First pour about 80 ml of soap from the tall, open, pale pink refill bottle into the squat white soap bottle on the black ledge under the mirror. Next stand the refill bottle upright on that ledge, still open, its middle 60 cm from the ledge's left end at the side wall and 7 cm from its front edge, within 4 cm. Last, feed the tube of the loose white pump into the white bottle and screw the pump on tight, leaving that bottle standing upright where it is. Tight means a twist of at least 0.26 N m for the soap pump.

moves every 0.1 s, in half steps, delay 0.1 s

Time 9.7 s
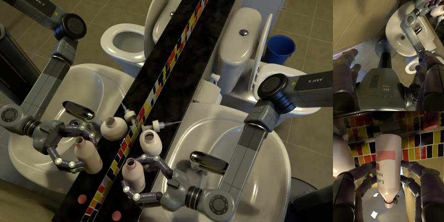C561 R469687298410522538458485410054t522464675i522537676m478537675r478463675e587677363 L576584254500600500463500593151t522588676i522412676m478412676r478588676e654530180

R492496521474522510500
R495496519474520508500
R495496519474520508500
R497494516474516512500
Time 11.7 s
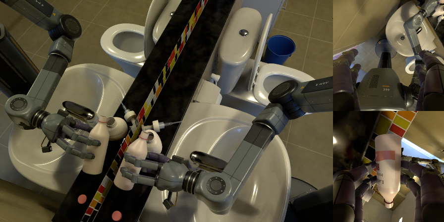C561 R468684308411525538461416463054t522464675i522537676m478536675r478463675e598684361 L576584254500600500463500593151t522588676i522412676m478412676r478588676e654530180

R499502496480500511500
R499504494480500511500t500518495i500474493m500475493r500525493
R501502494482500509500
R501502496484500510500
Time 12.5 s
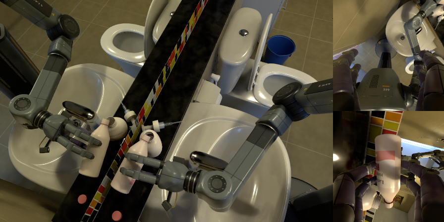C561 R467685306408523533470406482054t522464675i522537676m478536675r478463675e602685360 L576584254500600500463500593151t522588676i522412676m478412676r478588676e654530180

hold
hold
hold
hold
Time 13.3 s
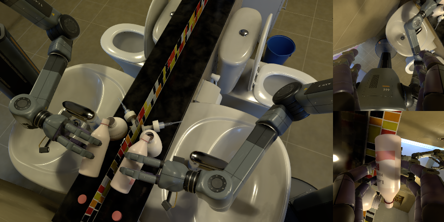C561 R467684306408522532472405484054t522464675i522537676m478536675r478463675e602685360 L576584254500600500463500593151t522588676i522412676m478412676r478588676e654530180

R502496498
hold
hold
hold
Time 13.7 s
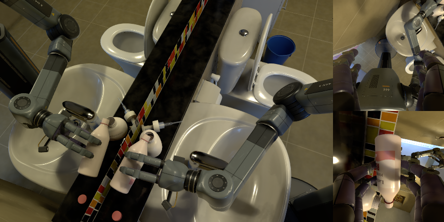C561 R467684306408522532473405486054t522464675i522537676m478536675r478463675e602686360 L576584254500600500463500593151t522588676i522412676m478412676r478588676e654530180

hold
hold
hold
hold
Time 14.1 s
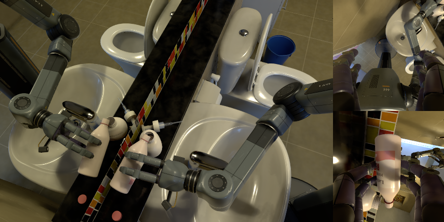C561 R467684306408522532473405485054t522464675i522537676m478536675r478463675e602686360 L576584254500600500463500593151t522588676i522412676m478412676r478588676e654530180

hold
hold
R500496500496500501500
R500492500493500503500
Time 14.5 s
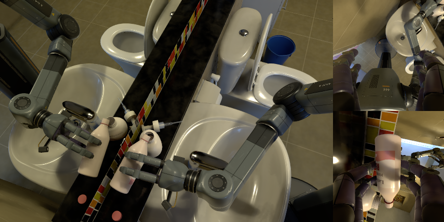C561 R467684306408522532473405486054t522464675i522537676m478536675r478463675e602686360 L576584254500600500463500593151t522588676i522412676m478412676r478588676e654530180

hold
hold
hold
hold
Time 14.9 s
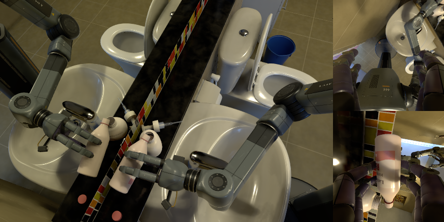C561 R467683306407521531474404488054t522464675i522537676m478536675r478463675e603686360 L576584254500600500463500593151t522588676i522412676m478412676r478588676e654530180

hold
hold
hold
hold
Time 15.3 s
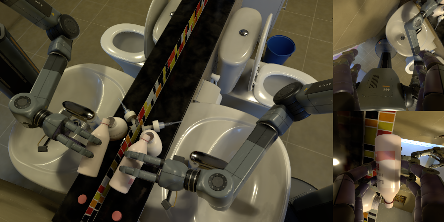C561 R467683306407521531474404488054t522464675i522537676m478536675r478463675e603686360 L576584254500600500463500593151t522588676i522412676m478412676r478588676e654530180

hold
hold
hold
hold
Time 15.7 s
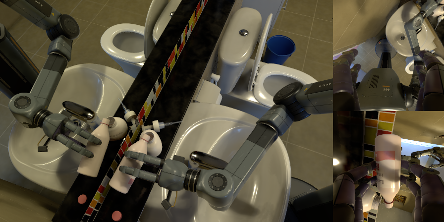C561 R467683306407521531474404488054t522464675i522537676m478536675r478463675e603686360 L576584254500600500463500593151t522588676i522412676m478412676r478588676e654530180

hold
hold
hold
hold
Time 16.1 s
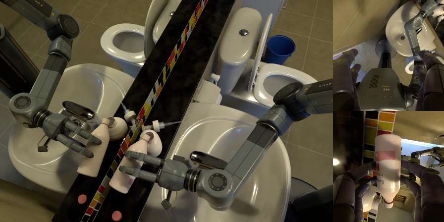C561 R467683306407521531474404488054t522464675i522537676m478536675r478463675e603686360 L576584254500600500463500593151t522588676i522412676m478412676r478588676e654530180

hold
hold
R502502498498500502500
R502506498495500503500
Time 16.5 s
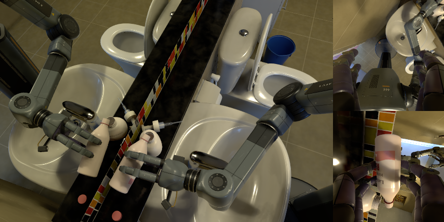C561 R467683306407521531474404488054t522464675i522537676m478536675r478463675e603686360 L576584254500600500463500593151t522588676i522412676m478412676r478588676e654530180

hold
hold
hold
hold
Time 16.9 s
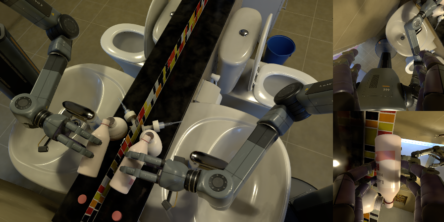C561 R467684306407521531475404490054t522464675i522537676m478536675r478463675e603686360 L576584254500600500463500593151t522588676i522412676m478412676r478588676e654530180

hold
R502496500
hold
hold
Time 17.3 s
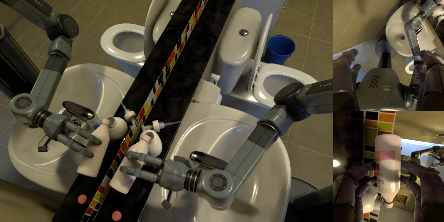C561 R467684306407521531475404490054t522464675i522537676m478536675r478463675e603686360 L576584254500600500463500593151t522588676i522412676m478412676r478588676e654530180

hold
R500496498498500502500
R500492498495500503500
hold
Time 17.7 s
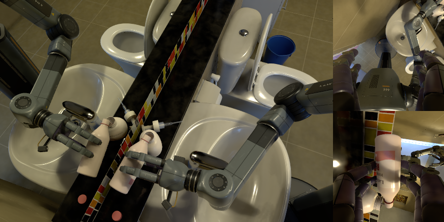C561 R467684306407521531476403491054t522464675i522537676m478536675r478463675e603686360 L576584254500600500463500593151t522588676i522412676m478412676r478588676e654530180

R502496500
R502498500498500500500
hold
hold
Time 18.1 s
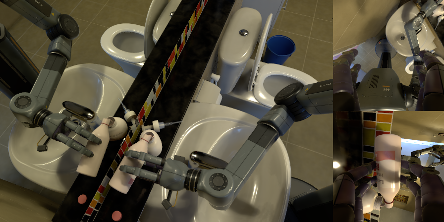C561 R467683306407521530476403493054t522464675i522537676m478536675r478463675e604686360 L576584254500600500463500593151t522588676i522412676m478412676r478588676e654530180

hold
hold
R502496500500500502500
hold
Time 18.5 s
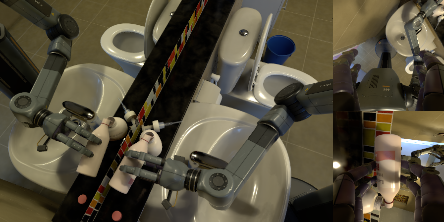C561 R467683306407521530476403493054t522464675i522537676m478536675r478463675e604686360 L576584254500600500463500593151t522588676i522412676m478412676r478588676e654530180

hold
hold
R500498498498500500500
hold
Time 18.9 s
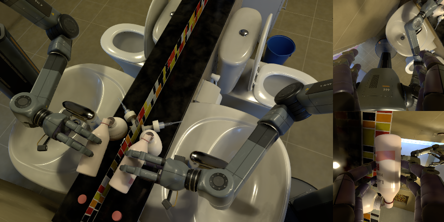C561 R467683306407520530476403493054t522464675i522537676m478536675r478463675e604686360 L576584254500600500463500593151t522588676i522412676m478412676r478588676e654530180

hold
R502496500500500502500
hold
hold
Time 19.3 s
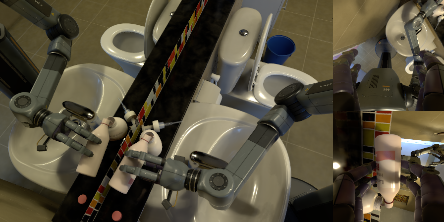C561 R467683306407520530477403493054t522464675i522537676m478536675r478463675e604686360 L576584254500600500463500593151t522588676i522412676m478412676r478588676e654530180

hold
R500498500498500500500
hold
hold
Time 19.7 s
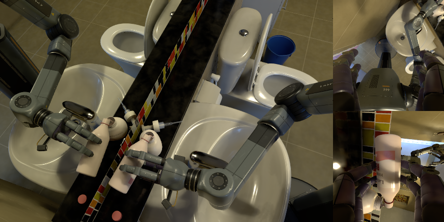C561 R467683306407521530477403494054t522464675i522537676m478536675r478463675e604686360 L576584254500600500463500593151t522588676i522412676m478412676r478588676e654530180

hold
R502496498500500502500
hold
hold
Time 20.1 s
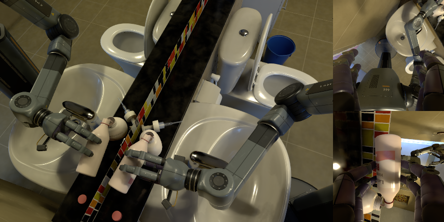C561 R467683306407520530477403494054t522464675i522537676m478536675r478463675e604686360 L576584254500600500463500593151t522588676i522412676m478412676r478588676e654530180

hold
hold
R502498500498500500500
hold
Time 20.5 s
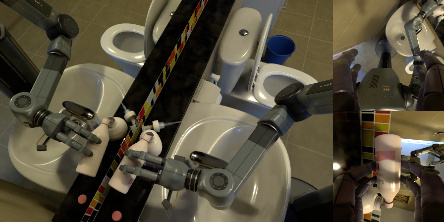C561 R467683306407520530477403494054t522464675i522537676m478536675r478463675e604686360 L576584254500600500463500593151t522588676i522412676m478412676r478588676e654530180

hold
R500498500500500502500
hold
hold
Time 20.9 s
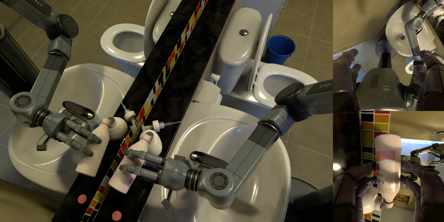C561 R467683306407520530478403495054t522464675i522537676m478536675r478463675e604686360 L576584254500600500463500593151t522588676i522412676m478412676r478588676e654530180

R502496500
hold
hold
R500498498498500502500
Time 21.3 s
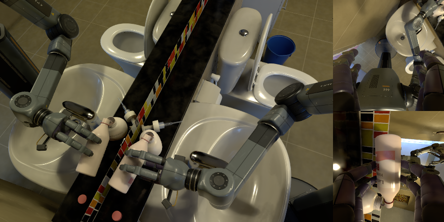C561 R467683306407520530478403495054t522464675i522537676m478536675r478463675e604686360 L576584254500600500463500593151t522588676i522412676m478412676r478588676e654530180

hold
hold
R502496500
Re497496508
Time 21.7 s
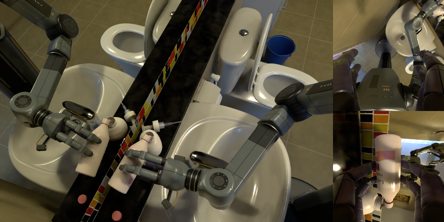C561 R467683306407520530478402496054t522464675i522537676m478536675r478463675e604686360 L576584254500600500463500593151t522588676i522412676m478412676r478588676e654530180

hold
hold
hold
hold
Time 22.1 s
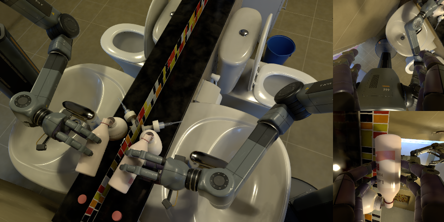C561 R467682306407519530478402496054t522464675i522537676m478536675r478463675e604686360 L576584254500600500463500593151t522588676i522412676m478412676r478588676e654530180

R500498500498500500500
hold
hold
hold
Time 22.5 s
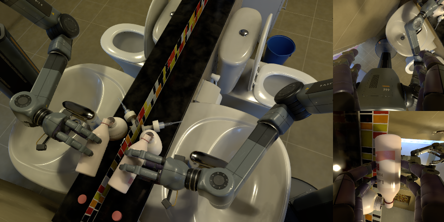C561 R467682306407520530478402497054t522464675i522537676m478536675r478463675e604686360 L576584254500600500463500593151t522588676i522412676m478412676r478588676e654530180

hold
hold
R502496500500500502500
hold
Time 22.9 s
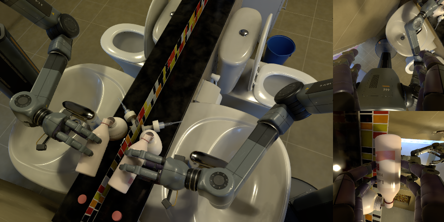C561 R467682306407520529478402497054t522464675i522537676m478536675r478463675e604686360 L576584254500600500463500593151t522588676i522412676m478412676r478588676e654530180

hold
hold
hold
R500498498498500500500
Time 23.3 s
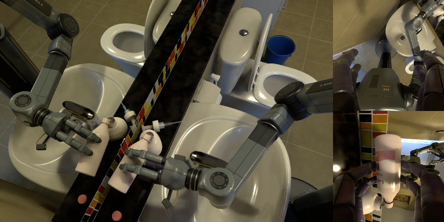C561 R467682306406519529479402497054t522464675i522537676m478536675r478463675e604686360 L576584254500600500463500593151t522588676i522412676m478412676r478588676e654530180

hold
hold
R502498500500500502500
hold
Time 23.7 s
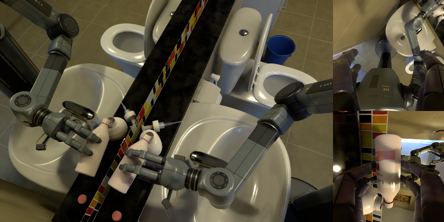C561 R467682306406520529479402498054t522464675i522537676m478536675r478463675e604686360 L576584254500600500463500593151t522588676i522412676m478412676r478588676e654530180

hold
hold
hold
hold
